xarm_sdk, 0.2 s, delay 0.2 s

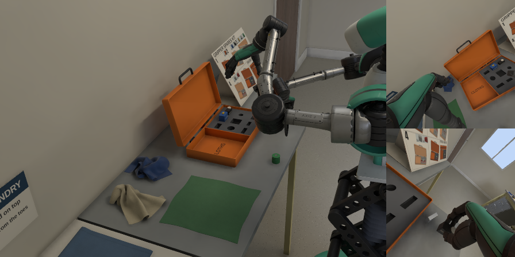R 436 -352 868, 0 -2 -100, 3 -100 2, 15, tips 15 30 124, 24 60 125, 6 60 125, -10 42 56, -22 41 52. L 495 -53 1185, 1 -1 -100, -100 0 -1, 96, tips 15 12 123, 21 -106 124, 4 -106 125, -13 -107 122, -28 -104 102. Base. Camera 25 1323 1838, 39 -77 -51, -91 -42 -6
right.set_servo_cartesian([435.9, -352.1, 867.9, 178.6, -0.2, 1.9])
right.set_gripper_position(136)
right.move_thumb(15.3, 29.6, 123.8)
right.move_index(23.5, 60.0, 125.3)
right.move_middle(5.7, 59.9, 124.8)
right.move_ring(-10.0, 41.9, 56.1)
right.move_little(-22.0, 41.2, 51.5)
left.set_servo_cartesian([494.8, -53.1, 1184.6, -179.7, -0.3, -89.9])
left.set_gripper_position(850)
left.move_thumb(15.1, 12.0, 123.1)
left.move_index(21.1, -105.7, 124.2)
left.move_middle(4.0, -106.2, 125.3)
left.move_ring(-12.5, -106.9, 121.6)
left.move_little(-28.1, -104.4, 102.2)
base.move(0.0, 0.0, 0.0)

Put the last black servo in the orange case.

right.set_servo_cartesian([462.6, -340.2, 893.0, 178.9, 0.2, 12.1])
right.set_gripper_position(7)
right.move_thumb(16.4, 43.4, 119.9)
right.move_index(22.5, 53.2, 123.3)
right.move_middle(5.4, 53.3, 122.1)
right.move_ring(-10.0, 42.0, 55.7)
right.move_little(-21.3, 40.4, 52.4)
left.set_servo_cartesian([494.8, -53.0, 1184.5, -179.7, -0.3, -89.9])
